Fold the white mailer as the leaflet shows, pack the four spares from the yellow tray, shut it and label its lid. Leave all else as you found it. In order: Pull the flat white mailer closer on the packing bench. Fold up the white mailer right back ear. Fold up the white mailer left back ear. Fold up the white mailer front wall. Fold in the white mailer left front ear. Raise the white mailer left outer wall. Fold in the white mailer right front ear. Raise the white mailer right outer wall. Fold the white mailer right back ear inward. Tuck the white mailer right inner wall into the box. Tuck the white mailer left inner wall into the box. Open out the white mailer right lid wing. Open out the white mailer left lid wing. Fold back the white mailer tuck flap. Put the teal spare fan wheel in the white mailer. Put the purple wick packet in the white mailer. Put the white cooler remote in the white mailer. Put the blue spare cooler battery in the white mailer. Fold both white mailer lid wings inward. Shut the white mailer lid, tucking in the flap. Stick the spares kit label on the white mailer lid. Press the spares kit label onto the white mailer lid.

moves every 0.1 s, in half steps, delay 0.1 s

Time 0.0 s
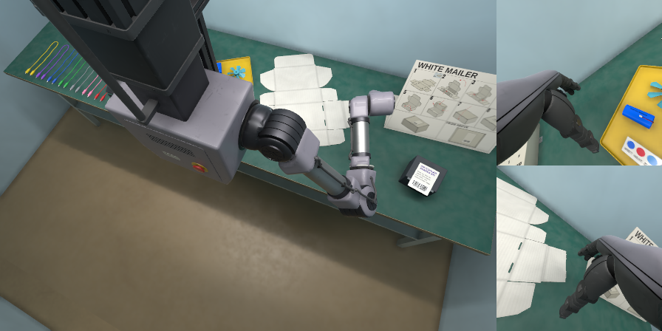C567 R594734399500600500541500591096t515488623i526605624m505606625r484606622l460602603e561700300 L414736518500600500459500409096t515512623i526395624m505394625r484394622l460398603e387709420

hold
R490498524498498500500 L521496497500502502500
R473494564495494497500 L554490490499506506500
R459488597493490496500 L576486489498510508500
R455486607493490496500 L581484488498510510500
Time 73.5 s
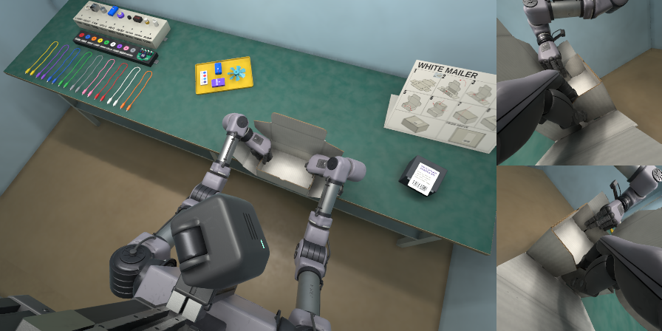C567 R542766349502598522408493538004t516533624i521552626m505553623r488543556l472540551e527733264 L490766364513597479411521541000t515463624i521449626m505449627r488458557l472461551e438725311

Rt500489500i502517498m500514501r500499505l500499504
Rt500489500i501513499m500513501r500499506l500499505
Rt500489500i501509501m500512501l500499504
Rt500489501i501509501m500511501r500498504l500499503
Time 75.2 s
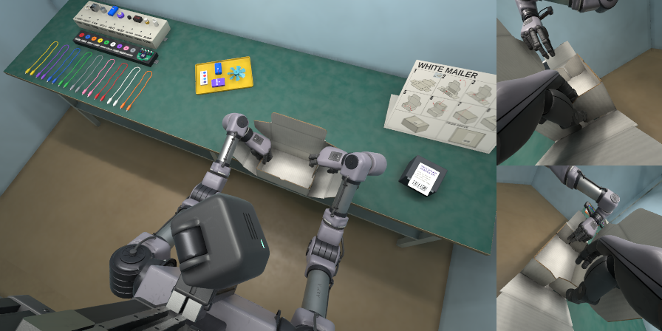C567 R547741344489598516412483545052t515513624i524580625m505580625r489540566l473538559e537729265 L490766364513597479411521541000t515463624i521449626m505449627r488458557l472461551e439725311

R567458441498516526500
R579470434503518521500
R586480429509518516500
R585492433509516514500
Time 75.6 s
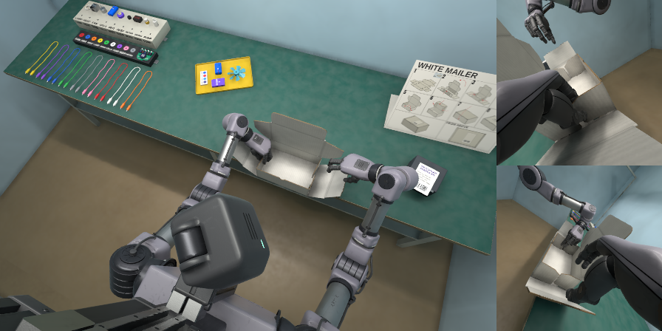C567 R561733332475595519422469554052t515513624i524580625m505580625r489540566l473538559e556729252 L490766364513597479411521541000t515463624i521449626m505449627r488458557l472461551e438725311

R580504438508514512500
R569518450506512510500
R558534460503510505500
R546546471502506502500
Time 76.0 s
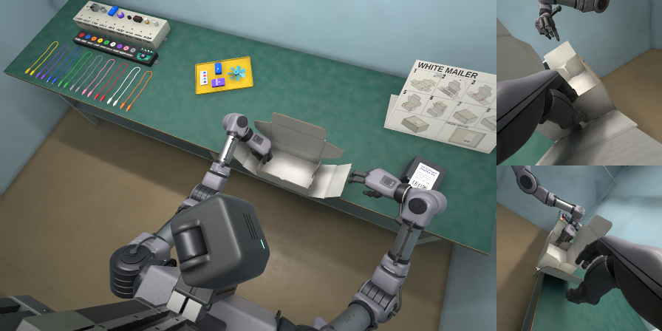C567 R576734321470592526431460560052t515513624i524580625m505580625r489540566l473538559e572727232 L490766364513597479411521541000t515463624i521449626m505449627r488458557l472461551e438725312

R536552479500504500500
R521552488500504500500
R510552492
R500550498500504500500
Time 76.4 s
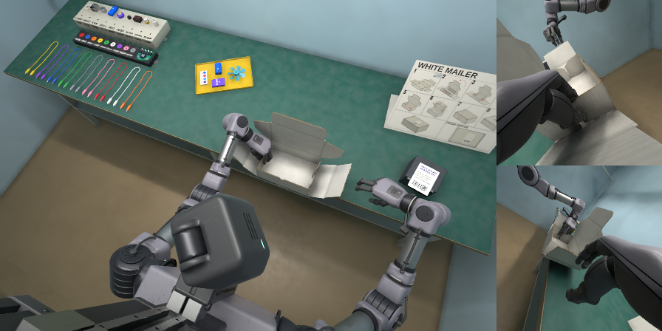C567 R583745317470591527433459562052t515513624i524580625m505580625r489540566l473538559e574727225 L490766364513597479411521541000t515463624i521449626m505449627r488458557l472461551e438725311

R496550501
R492550500500504500500
R492544500
R497530497
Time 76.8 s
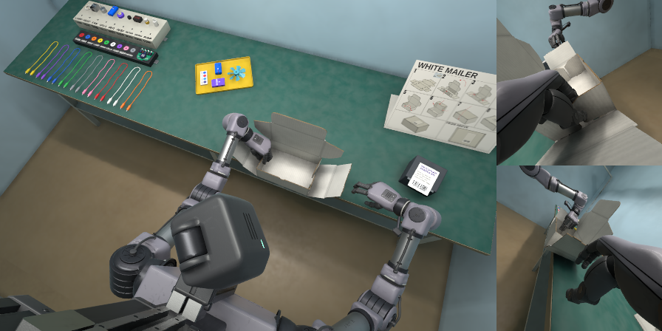C567 R582755318470591528435459564052t515513624i524580625m505580625r489540566l473538559e571731224 L490766364513597479411521541000t515463624i521449626m505449627r488458558l472461551e438725311

R498510500
R500500500
hold
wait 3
R502498500
